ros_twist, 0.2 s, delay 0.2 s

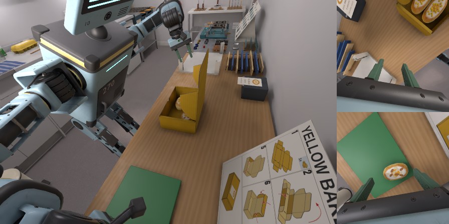R 501 -541 86, 7 18 -98, 94 -35 0, 108. L 426 253 183, 28 13 -95, -85 -42 -31, 50. Base. Camera 645 -554 533, -31 68 -67, 94 33 -9

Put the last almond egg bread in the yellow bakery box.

right_twist: {linear: {x: 0.010, y: 0.008, z: -0.131}, angular: {x: -0.14, y: 0.04, z: 0.00}}
right_gripper: {position: 0.108}
left_twist: {linear: {x: 0.000, y: 0.000, z: 0.000}, angular: {x: 0.00, y: 0.00, z: 0.00}}
left_gripper: {position: 0.050}
cmd_vel: {linear: {x: 0.000, y: 0.000}, angular: {z: 0.00}}
